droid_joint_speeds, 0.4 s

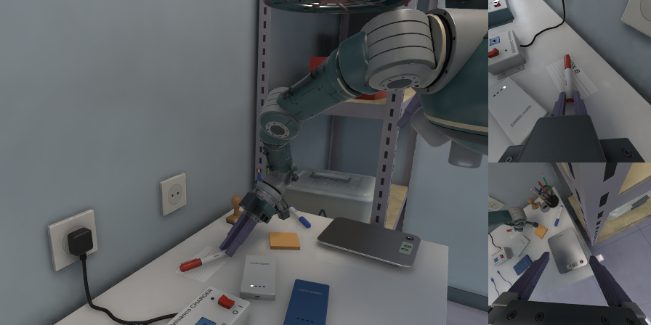R joints 75 36 -61 119 -98 89 59, 326 -38 293, 18 38 -90, 37 -88 -30, 80. L joints 62 32 -118 53 -109 82 -23, 268 411 19, -36 62 -70, 87 50 0, 15. Torso joints 592. Camera -449 452 434, 96 -10 -28, -10 -99 2

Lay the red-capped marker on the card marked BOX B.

[0.00, 0.00, 0.00, 0.00, 0.00, 0.00, 0.00, 0.00, 0.00, 0.00, 0.00, -0.02, 0.00, 0.00, -0.01, 0.59, 0.000]
